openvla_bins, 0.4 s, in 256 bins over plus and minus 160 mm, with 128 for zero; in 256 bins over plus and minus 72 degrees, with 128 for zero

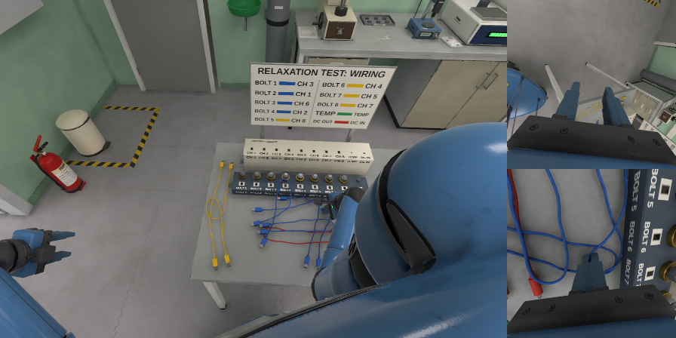R 294 168 993, -15 33 93, -11 -94 32, 3. L -496 198 646, 6 13 99, 12 -99 12, 40. Base. Head -31 52. Camera 1756, 0 -61 -79

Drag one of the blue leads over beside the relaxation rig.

145 128 112 123 137 136 0 128 128 128 128 128 128 109 128 128 128 128 128
